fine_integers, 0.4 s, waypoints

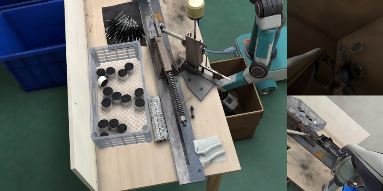R 505 -11 949, 7 6 -100, 99 9 7, 93, tips 15 -10 122, 21 103 119, 4 105 123, -13 105 119, -28 102 98. L 261 292 80, -19 -20 -96, 62 -78 5, 30, tips 15 -14 122, 15 -82 123, 6 -36 87, -9 -31 79, -19 -32 71. Camera 732 1252 2059, 2 -51 -86, -98 14 -11
50544,-1079,94946,21087,23154,1401,9310,1483,-974,12203,2128,10340,11906,394,10508,12290,-1256,10538,11946,-2836,10150,9842,26112,29203,8005,28217,9716,-3687,2996,1524,-1382,12170,1527,-8164,12284,637,-3592,8669,-867,-3097,7859,-1858,-3186,7065

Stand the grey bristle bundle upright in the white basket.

50517,-1115,94884,21106,23146,1393,9310,1481,-970,12204,2128,10337,11907,393,10506,12291,-1256,10535,11947,-2837,10149,9843,25784,27943,3873,28221,9704,-3694,3000,1526,-1362,12169,1514,-8109,12322,637,-3566,8668,-877,-3049,7792,-1830,-3232,7125
